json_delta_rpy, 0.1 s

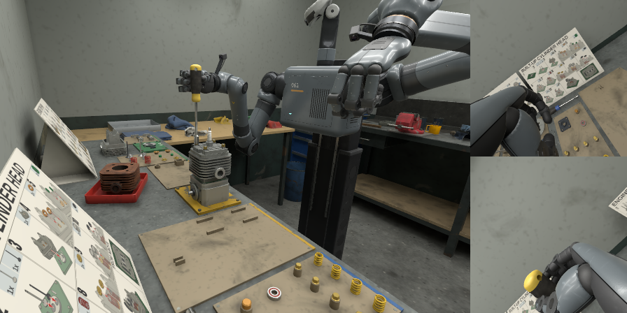R 568 -88 371, 49 87 -3, 87 -49 1, 25, tips 17 24 123, 25 66 125, 6 66 125, -14 64 121. L 539 374 318, 0 0 -100, -100 0 0, 6, tips 17 -30 108, 25 -62 109, 6 -44 75, -13 -40 66. Base. Camera 977 583 379, -62 -73 -29, -77 64 4

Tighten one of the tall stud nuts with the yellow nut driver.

{"right": {"rotation": {"roll": 0.1, "pitch": 0.0, "yaw": -3.2}, "grip": 0.11}}
